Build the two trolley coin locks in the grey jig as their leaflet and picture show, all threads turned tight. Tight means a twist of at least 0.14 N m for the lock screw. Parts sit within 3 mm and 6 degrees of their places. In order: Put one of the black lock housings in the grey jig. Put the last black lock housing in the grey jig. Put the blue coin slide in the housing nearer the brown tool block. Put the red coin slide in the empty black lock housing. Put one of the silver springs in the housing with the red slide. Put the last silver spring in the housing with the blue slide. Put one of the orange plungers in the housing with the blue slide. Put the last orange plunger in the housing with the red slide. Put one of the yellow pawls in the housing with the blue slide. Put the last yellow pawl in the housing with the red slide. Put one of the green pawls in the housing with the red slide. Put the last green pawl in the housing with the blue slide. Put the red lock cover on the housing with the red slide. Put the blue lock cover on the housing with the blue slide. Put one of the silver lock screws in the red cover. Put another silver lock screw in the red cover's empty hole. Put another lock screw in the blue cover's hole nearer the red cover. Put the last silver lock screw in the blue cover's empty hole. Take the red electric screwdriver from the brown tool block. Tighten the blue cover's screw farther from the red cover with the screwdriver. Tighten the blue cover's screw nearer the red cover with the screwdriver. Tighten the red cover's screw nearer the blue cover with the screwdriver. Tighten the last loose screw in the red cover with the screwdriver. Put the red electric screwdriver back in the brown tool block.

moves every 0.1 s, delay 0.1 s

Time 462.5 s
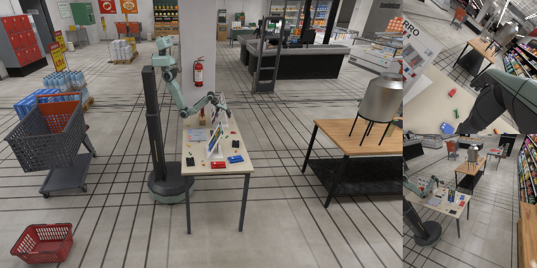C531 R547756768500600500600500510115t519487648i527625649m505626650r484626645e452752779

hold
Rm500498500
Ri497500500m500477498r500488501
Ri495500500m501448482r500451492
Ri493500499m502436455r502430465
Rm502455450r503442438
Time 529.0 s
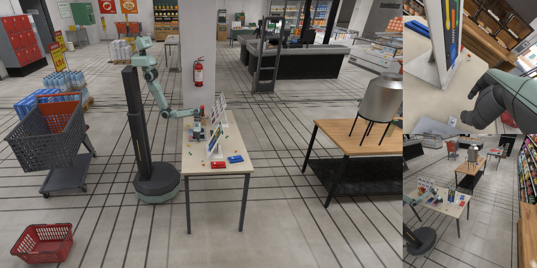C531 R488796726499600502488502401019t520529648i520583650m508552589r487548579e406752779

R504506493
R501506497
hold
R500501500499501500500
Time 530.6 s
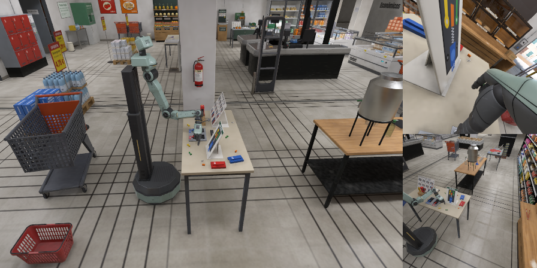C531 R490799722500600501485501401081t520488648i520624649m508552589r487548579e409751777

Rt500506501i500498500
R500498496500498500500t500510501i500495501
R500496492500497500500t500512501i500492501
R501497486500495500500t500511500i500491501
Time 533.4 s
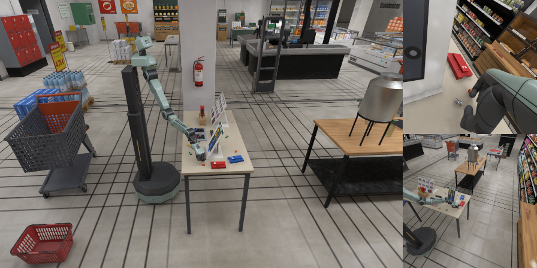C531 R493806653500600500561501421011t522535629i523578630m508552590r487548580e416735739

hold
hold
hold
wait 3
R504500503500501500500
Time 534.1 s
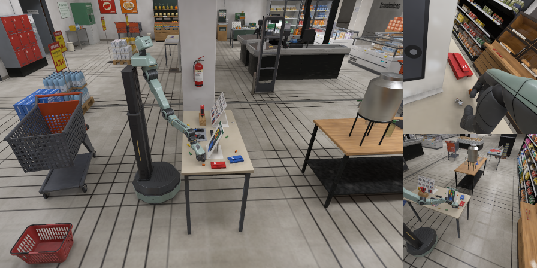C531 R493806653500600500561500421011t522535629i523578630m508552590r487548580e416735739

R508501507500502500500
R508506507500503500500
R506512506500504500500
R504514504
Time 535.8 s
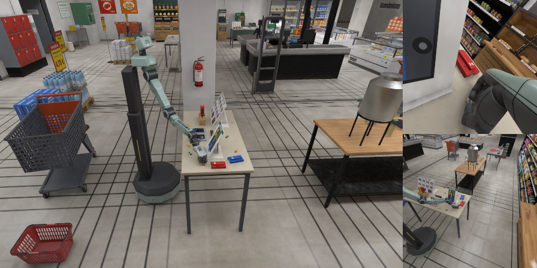C531 R497814656500600500557500418002t522540629i525570630m508552590r487548580e420733739

Rt500503500i500495500
Rt500504500i500498500
Rt500501499i500499499m500500499r500500499
Rt500503498i500498498m500500496r500500497
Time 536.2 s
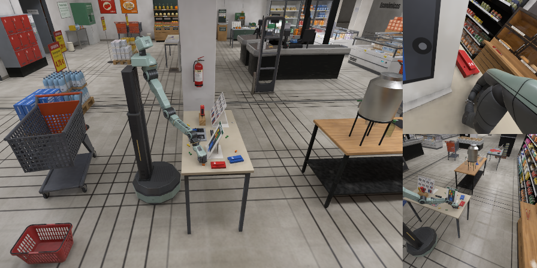C531 R497813656500600500557500418000t522541630i524567631m508552590r487548580e420733739

Ri501497498r500500496
Rt501504498i501496499m500500496r500500496
Rm500500496r500500496
Rm500500496r500500497
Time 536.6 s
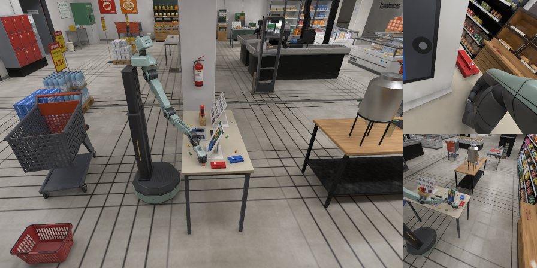C531 R497814656500600500557500418000t522541629i525567630m508552584r487548575e420733739

Rm500500496r500500497
Rm500500496r500501497
hold
Rm500501498r500501498
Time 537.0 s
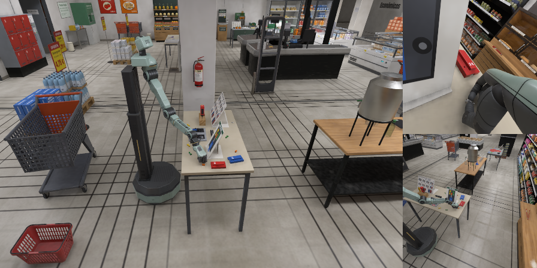C531 R497814656500600500557500418000t523541628i525567631m508552580r487549571e420733739

hold
Rm500501499r500501498
R500498500
R500496500
R500495501
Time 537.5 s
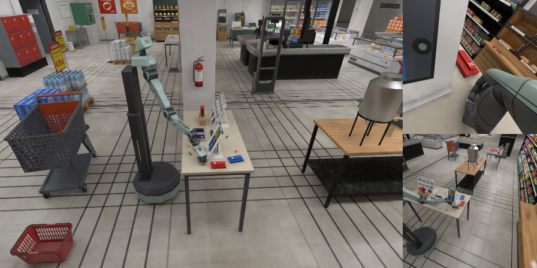C531 R497813656500600500557500418000t523541628i525567631m508554578r487550569e420733739

R500491502500501500500
R500486504500503500500
R499482511500504500500
R498481520500505500500
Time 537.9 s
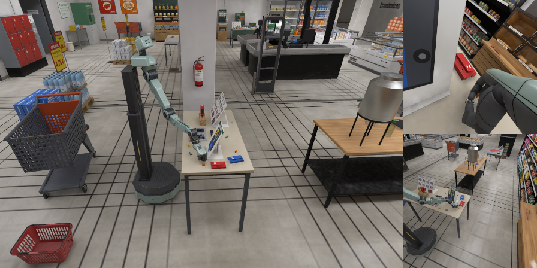C531 R497807658500600500554500416000t523541628i525567631m508554578r487550569e418737743

R497484532500506500500
R496489541500507500500
R495495548500508501500
R495498551500509501500
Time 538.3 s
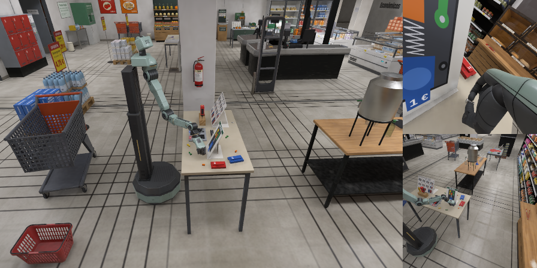C531 R495802672501600499546499411000t523541628i525567631m508554578r487550569e413743752

R495500552501509501500
R496501551501509501500
R496501551501509501500
R495501552501509500500
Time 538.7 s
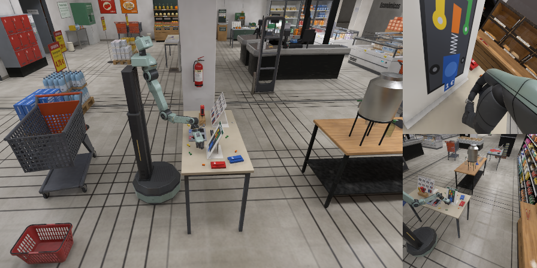C531 R493801694500600499533499406000t523541628i525567631m508554578r487550569e407750767

R495501552501509500500
R495501552501509501500
R495501551501509501500
R495501551501508501500
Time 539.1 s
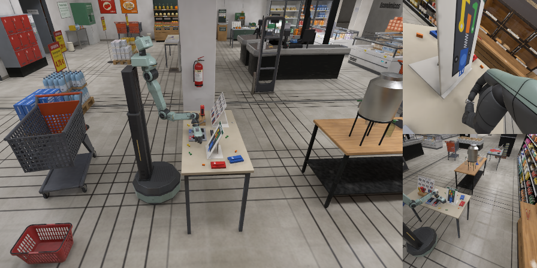C531 R490801717501600499519499402000t523541628i525567631m508554578r487550569e400754777

R496501549501508501500
R496501546501508501500
R497501541501507501500
R497501536501506501500
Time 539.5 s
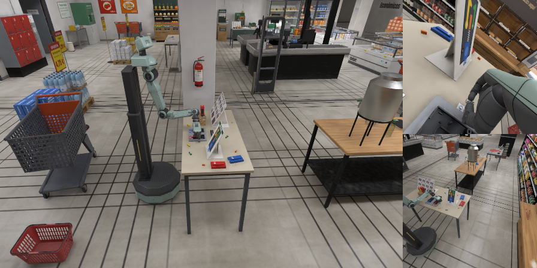C531 R488801740501600499506499400000t523541628i525567631m508554578r487550569e397755784

R497501532501505501500
R497502527501504501500
R498505519501503500500
R499509511501502500500
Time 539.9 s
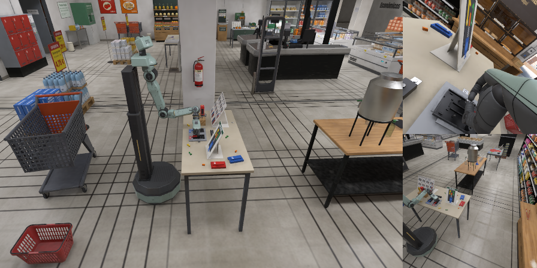C531 R486802751501600499499499400000t523541628i525567631m508554578r487550569e397755787

R500510505
R501509501
hold
hold
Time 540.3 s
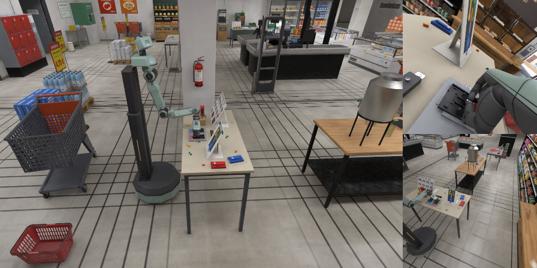C531 R486806753500600500498500400000t523541628i525567631m508554578r487550569e397755787

R500500500
hold
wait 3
R499501500500501500500
R499503500500502500500
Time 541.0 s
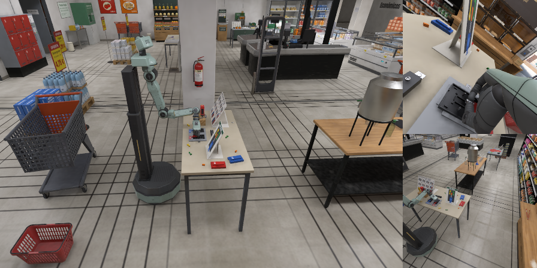C531 R486806753500600500498500400000t523541628i525567631m508554578r487550569e397755787

R500503500
R500503500
R499503500
R499502500t501503499i501496497r500501500
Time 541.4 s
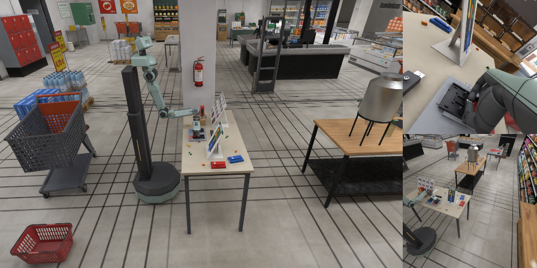C531 R486807753500600500497500400000t523541628i525567631m508554578r487550569e397755787

R499502500
hold
hold
hold
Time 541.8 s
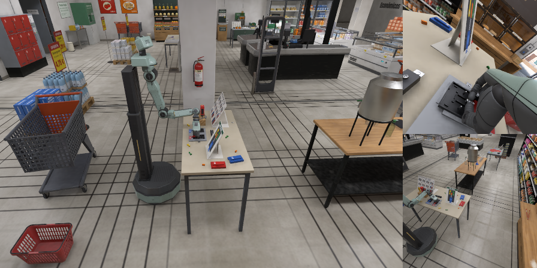C531 R486808753500600500497500400000t523541629i526566630m508554578r487551569e396755787

Rt500501500i500498499
Rt500500501i500499500
Rt500499500i500501500
hold
Rt500499500i500501500
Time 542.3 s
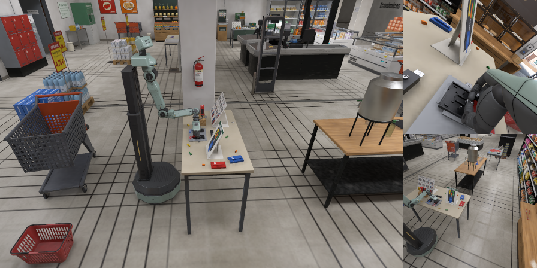C531 R486808753500600500497500400001t523540629i525567630m508554578r487551569e396755787

Rt500498500i500502500
Rt500494500i499506500m500500501
Rt500493500i499510500m500499505r500498505
Rt500493501i499507500m500500507r500499506
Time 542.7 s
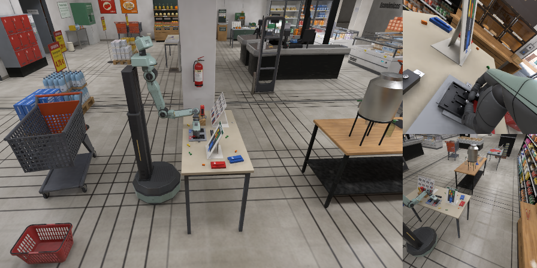C531 R486808753500600500497500400007t523537628i525572630m508554579r487551569e396755787

Rt500499500i499503500m500500507r500499507
Rt499503500m500500506r500499506
R500498500
R500495500m500499503
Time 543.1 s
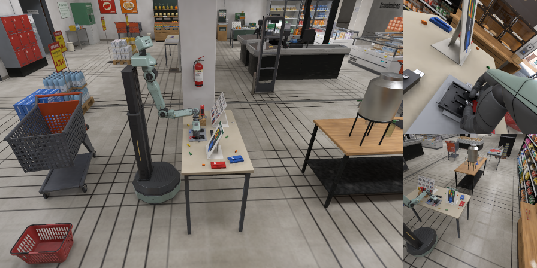C531 R486808753500600500497500400012t522534629i524577630m508553587r487549577e396755787

R500493500t500501500r500500501
R500491500
R500489500
R498488500500499500500
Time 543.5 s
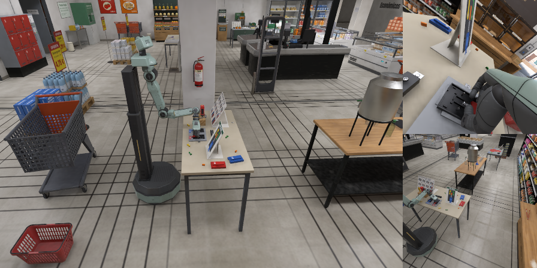C531 R486805753500600500497500400009t522536629i524577630m508552590r487549579e396755787

R496487500500497500500
R489488499500494501500
R479490498500491500500
R470494498500490500500
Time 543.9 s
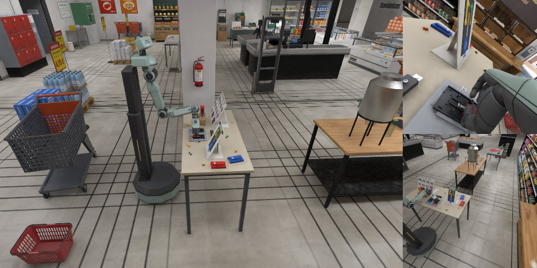C531 R483800752500600500502500400009t522536629i524577630m508552590r487549579e394756787

R466497497500489500500
R467499497500489500500
R471500497500491500500
R477500498500492500500
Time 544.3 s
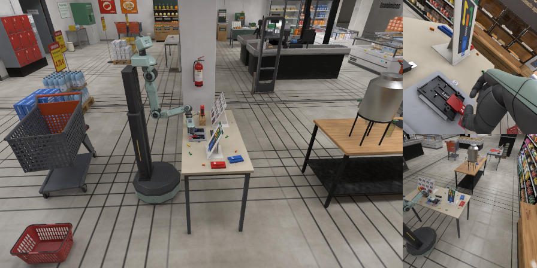C531 R469798751500600500518500402009t522536629i524577630m508552590r487549579e376758788

R481501498500493500500
R485501499500495500500
R490500499499497500500
R495500499
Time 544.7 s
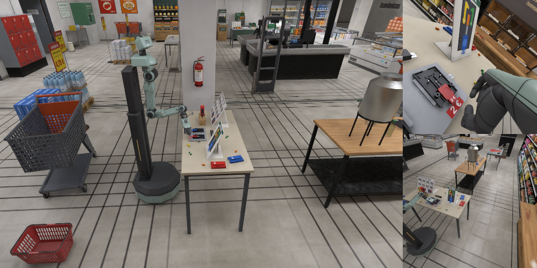C531 R461798750500600500528500404009t522536629i524577630m508552590r487549579e364757789

R498500500
hold
hold
hold
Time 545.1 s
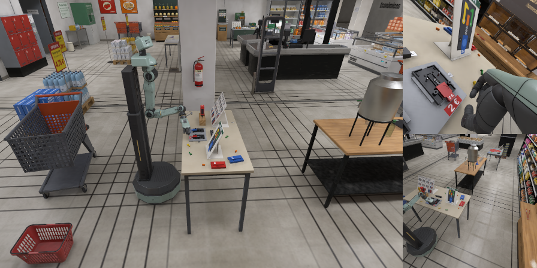C531 R459798750500600500529499404009t522536629i524577630m508552590r487549579e362757790

R500495500e501495500
R500487500e500487500
R500480500e501481500
R500477500e501480500
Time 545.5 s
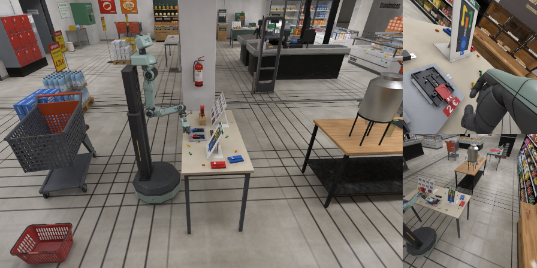C531 R459792750500600500529499404009t522536629i524577630m508552590r487549579e362752790

R500479500e501480500
R500484500e500480500
Re499488500
R500499500
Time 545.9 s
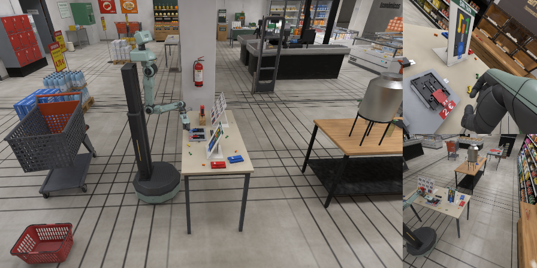C531 R459785750500600500529499404009t522536629i524577630m508552590r487549579e362745790

hold
hold
hold
hold
B500500496
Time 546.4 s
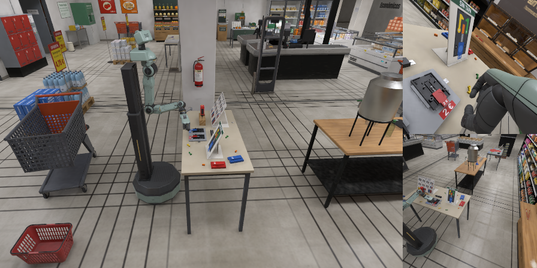C531 R459786750500600500529499404009t522536629i524577630m508552590r487549579e362745790

B500500491
B500500486
B500500482
B500500478
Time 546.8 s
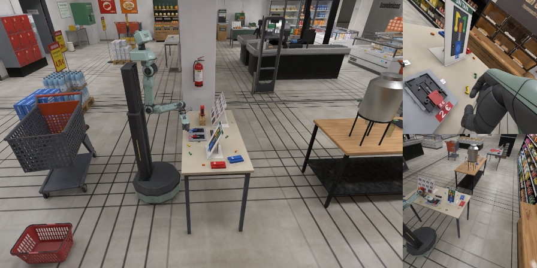C531 R458786747500600500526499404009t522536629i524577630m508552590r487549579e362745789

B500500473
B500500469
R500500499 B500500465
B500500461
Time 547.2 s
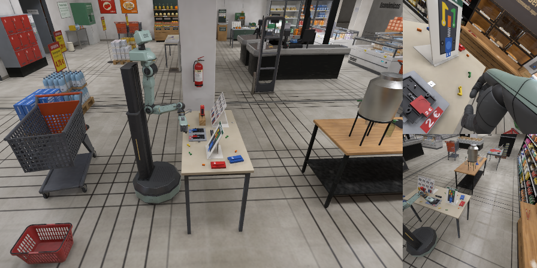C531 R454786738500600500518499402009t522536629i524577630m508552590r487549579e362745789

B500500457
R499500500 B500500454
B500500451
B500500447
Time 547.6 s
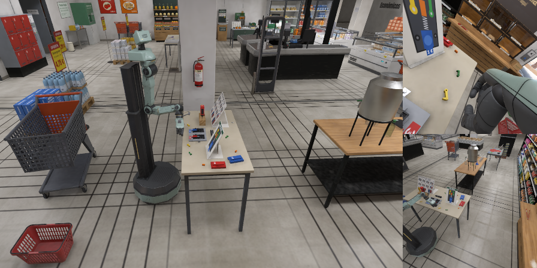C531 R445786723500600500502500400009t522536629i524577630m508552590r487549579e362745788

B500500444
B500500441
B500500439
B500500437
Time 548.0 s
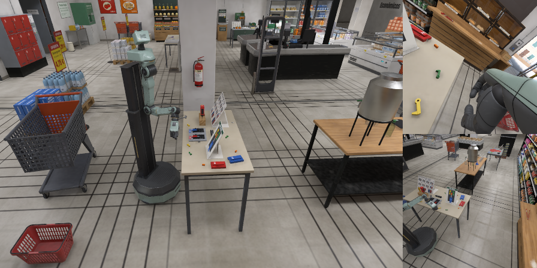C531 R434786710500600500487500401009t522536629i524577630m508552590r487549579e362745787

B500500435
B500500433
B500500432
B500500431
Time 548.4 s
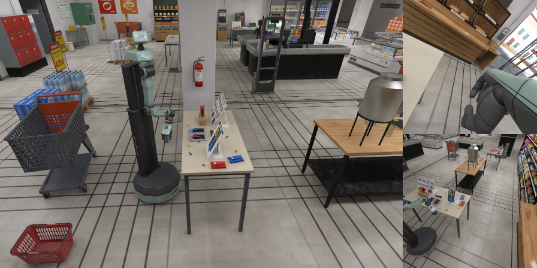C531 R416786695500600500467500406009t522536629i524577630m508552590r487549579e362745785

B500500430
B500500430
B500500430
B500500430
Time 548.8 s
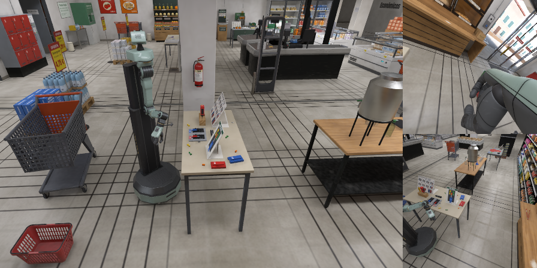C531 R395786684500600500447500415009t522536629i524577630m508552590r487549579e361745784

B500500431
B500500431
B500500433
B500500435
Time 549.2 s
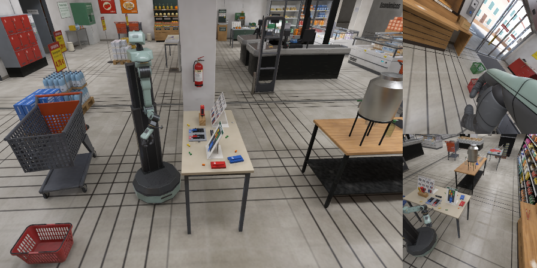C531 R369786678500600500429500430009t522536629i524577630m508552590r487549579e360745782

B500500436
B500500438
B500500440
B500500443
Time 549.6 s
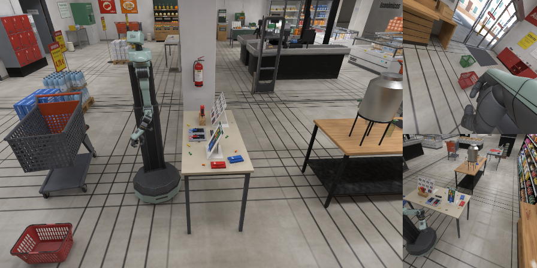C531 R351786677500600500418500443009t522536629i524577630m508552590r487549579e359745782

B500500446
B500500450
B500500453
B500500456
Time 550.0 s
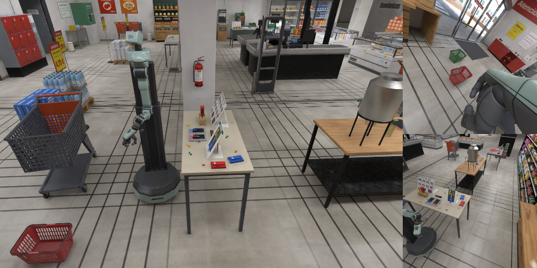C531 R333786679500600500410500457009t522536629i524577630m508552590r487549579e358745781

B500500459
B500500463
B500500468
B500500472
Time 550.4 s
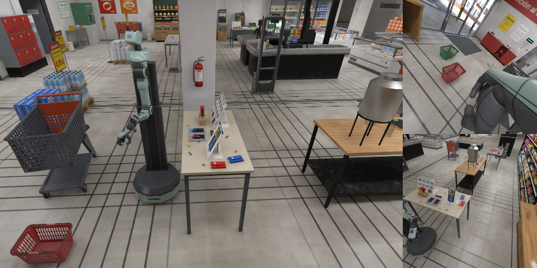C531 R319786683500600500405500468009t522536629i524577630m508552590r487549579e357745781

B500500476
B500500481
B500500486
R501500499 B500500490
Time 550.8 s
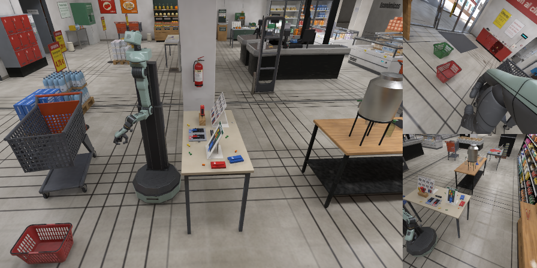C531 R312786685500600500403500475009t522536629i524577630m508552590r487549579e357745781

B500500494
B501500498
B505500500
B510500501
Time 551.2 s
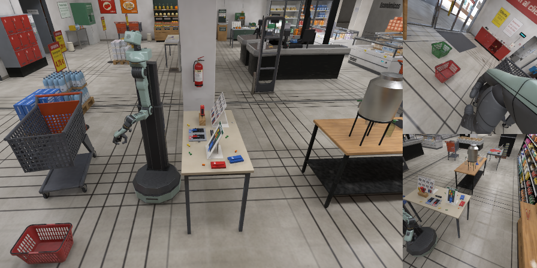C531 R311786686500600500403499477009t522536629i524577630m508552590r487549579e356745780

R500500499 B516500501
B521500500
B526500500
B532500500
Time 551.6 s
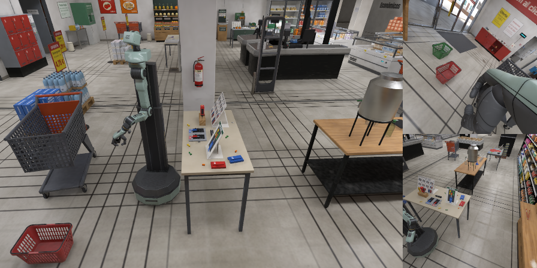C531 R311786678500600499403499476009t522536629i524577630m508552590r487549579e356745774

B537500500
B541500500
B545500500
B549500500
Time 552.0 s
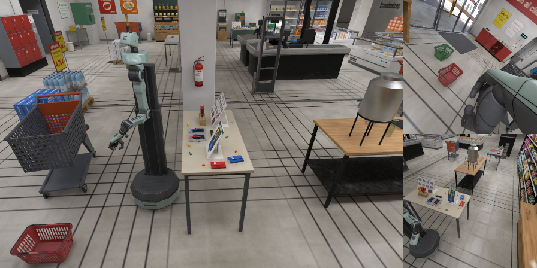C531 R310786661500600500403499476009t522536629i524577630m508552590r487549579e355745758

B553500500
B556500500
B558500499
B561500499
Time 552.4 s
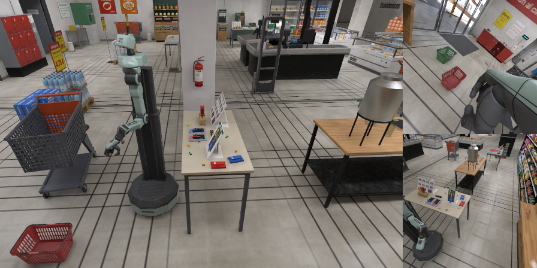C531 R308786634500600500403499477009t522536629i524577630m508552590r487549579e354745728

B563500500
B564500500
B564500500
B565500500
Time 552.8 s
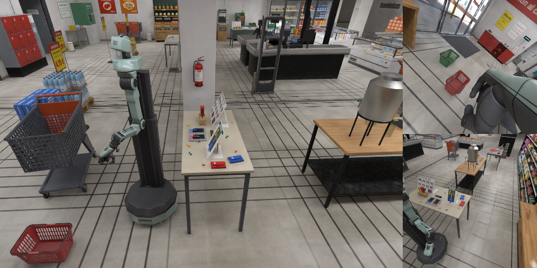C531 R307786609500600500403499477009t522536629i524577630m508552590r487549579e352745707

B564500500
B564500500
B563500500
B561500500
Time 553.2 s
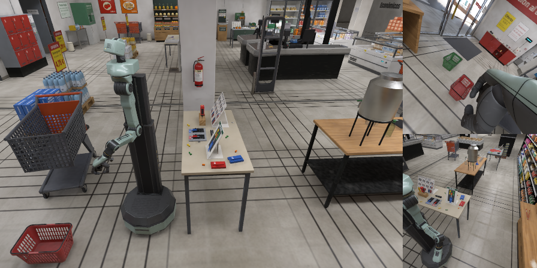C531 R305786580500600500403499477009t522536629i524577630m508552590r487549579e351745678

B558500500
B556500500
B553500499
B550500499
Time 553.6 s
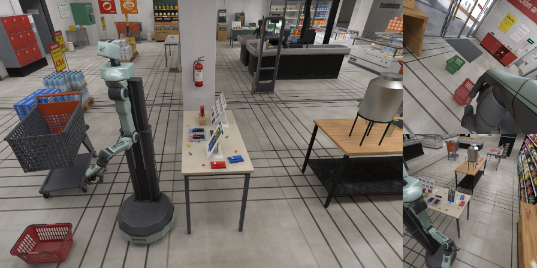C531 R304786555500600500403499477009t522536629i524577630m508552590r487549579e350745652

B546500500
B542500500
B537500500
B532500500
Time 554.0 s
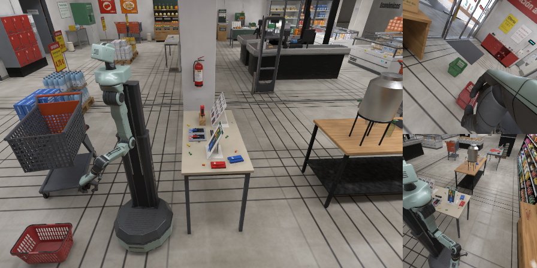C531 R303786535500600500403500477009t522536629i524577630m508552590r487549579e348745632

B528500500
B523500500
B517500500
B511500500
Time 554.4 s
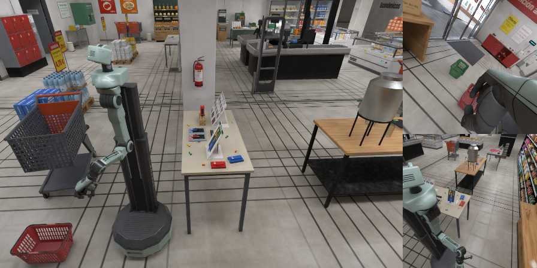C531 R302786523500600500403500477009t522536629i524577630m508552590r487549579e348745617

hold
B502500501
B504500505
B508500510
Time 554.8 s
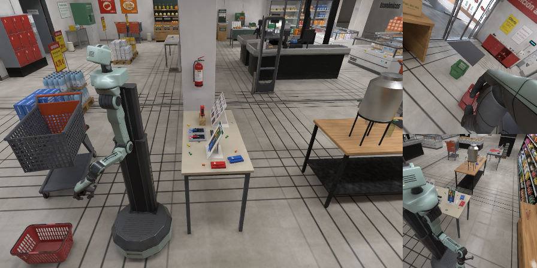C531 R303785521500600499403499476009t522536629i524577630m508552590r487549579e348745615

B511500515
B515500520
B519500525
B522500529
